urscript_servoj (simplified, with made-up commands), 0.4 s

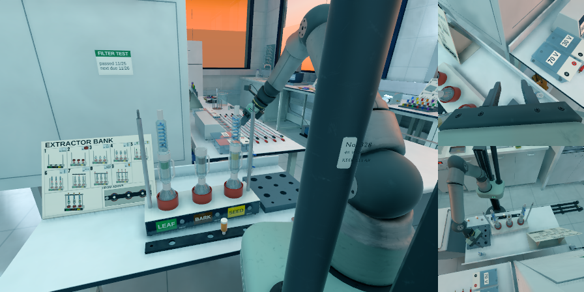R joints -5 40 -1 85 48 44 -88, 694 165 297, 29 53 -80, 87 -49 -1, 43. Torso joints 568. Base. Camera -281 272 569, 93 0 -36, 0 -100 1
servoj([-0.0896, 0.6933, -0.0143, 1.4766, 0.8344, 0.7638, -1.5362])
rq_move(154)
set_torso([0.568])
set_base([0.000, 0.000, 0.0000])

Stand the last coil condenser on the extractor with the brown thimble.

servoj([-0.2379, 0.8596, -0.2769, 1.3087, 0.6746, 0.7428, -1.0381])
